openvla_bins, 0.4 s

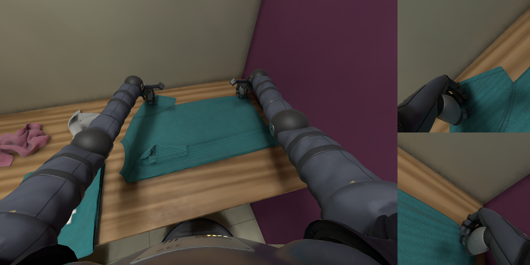R 227 -200 876, 0 58 81, -9 -81 58, 0, tips 16 46 118, 20 60 123, 4 58 122, -13 62 122, -28 64 109. L -252 -166 848, 0 58 82, 8 82 -57, 19, tips 15 -28 125, 21 -62 126, 4 -62 125, -13 -63 122, -27 -65 109. Base. Head -5 54. Camera 609, 0 -58 -81

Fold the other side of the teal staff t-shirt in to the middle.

128 131 127 128 128 128 0 128 132 127 128 124 127 129 124 128 128 125 128 128 125 128 128 130 126 128 128 128 8 128 124 128 128 133 128 128 133 128 128 133 128 128 133 128 128 128 128 128 128
